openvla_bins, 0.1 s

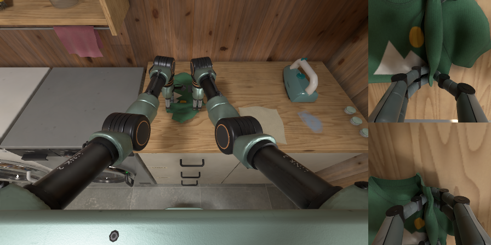R 63 -86 806, 0 54 84, -4 84 -54, 2, tips 0 -11 145, 12 8 146, -12 8 146. L -74 -92 810, 0 54 84, -4 84 -54, 3, tips 0 14 145, 12 -6 146, -12 -6 146. Base. Head 0 57. Camera 1530, 0 -54 -84

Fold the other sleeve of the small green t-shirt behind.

128 124 126 131 127 128 0 128 128 128 128 128 128 128 128 128 128 124 126 129 129 127 0 128 128 128 128 128 128 128 128 128 128 128 128 128 128
